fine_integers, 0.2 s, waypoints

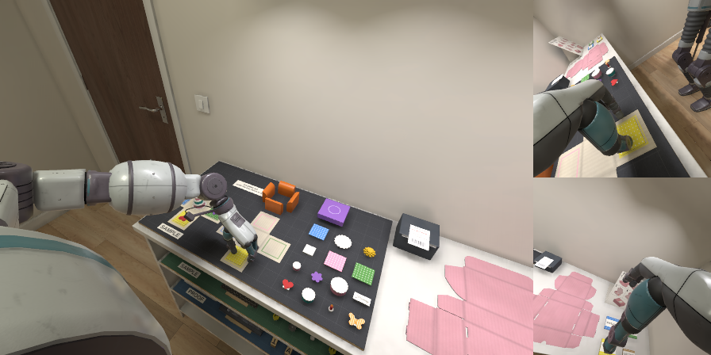R 631 -442 534, 0 0 -100, 100 0 0, 119, tips 21 -14 152, 30 130 154, 6 130 155. L 470 430 35, 0 0 -100, -17 99 0, 25, tips 22 -26 153, 22 -89 155, 9 -54 92. Base. Head 39 37. Camera 141 55 723, 62 51 -60, 63 -77 0
63115,-44153,53441,-22189,-22235,-17,11900,2133,-1357,15192,2993,12957,15361,576,13026,15452,46995,42988,3522,2621,-31291,-71,2533,2160,-2599,15326,2247,-8934,15484,888,-5409,9244,0,0,0,6869,6472

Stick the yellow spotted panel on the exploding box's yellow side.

63130,-44138,53424,-22188,-22233,-15,11900,2124,-1353,15192,2996,12954,15362,572,13022,15453,46945,42942,3309,2615,-31289,-29,2480,2141,-2643,15326,2238,-8912,15484,886,-5411,9257,5,-15,-2,6862,6472
